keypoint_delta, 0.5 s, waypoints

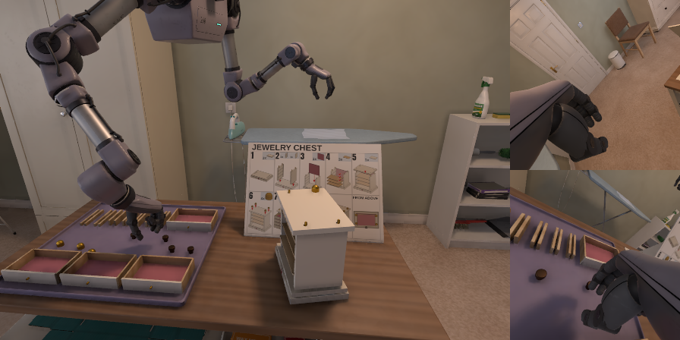R -315 441 705, 0 100 0, 55 0 83, 32, tips 15 23 124, 23 70 125, 5 71 126, -11 40 66, -27 38 59. L 291 138 1289, 12 99 3, -92 10 39, 25, tips 15 -27 124, 22 -67 125, 5 -66 125, -13 -67 122, -32 -68 110. Base. Camera 1329, -1 35 94, 100 2 0

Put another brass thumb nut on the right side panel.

R478512501502500493493500508t500500500i500500500m500500500r500500500l500500500 L500500500495501502503500499t500500500i500500501m500500500r500500500l500500500 B500500500
